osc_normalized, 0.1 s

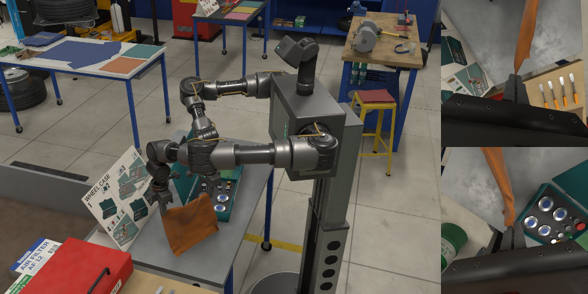R 408 -42 1034, 0 0 -100, 44 -90 0, 2. L 607 55 1051, 0 0 -100, -44 90 0, 2. Base. Camera 530 1337 2168, -10 -83 -54, -99 13 -2

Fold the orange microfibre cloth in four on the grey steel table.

[0.004, -0.008, 0.019, 0.000, 0.000, 0.000, 0.95, 0.005, -0.010, 0.039, 0.000, 0.000, 0.000, 0.95, 0.000, 0.000, 0.000]
